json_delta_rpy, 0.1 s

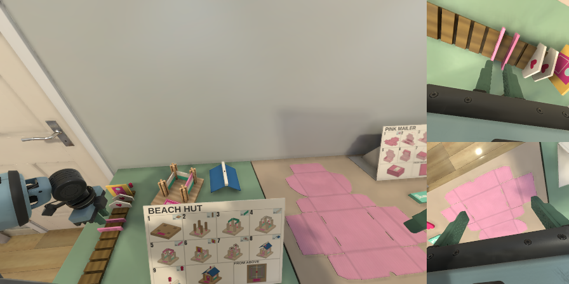R 324 -468 333, 1 -1 -100, 1 100 -1, 110. L 367 442 107, 0 -1 -100, 95 30 0, 20. Base. Head 5 38. Camera 158 8 661, 79 7 -62, 9 -100 0

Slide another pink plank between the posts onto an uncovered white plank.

{"left": {"position": {"x": -1.9, "y": 4.7, "z": -13.9}, "rotation": {"roll": 0.0, "pitch": 0.0, "yaw": -2.5}}}
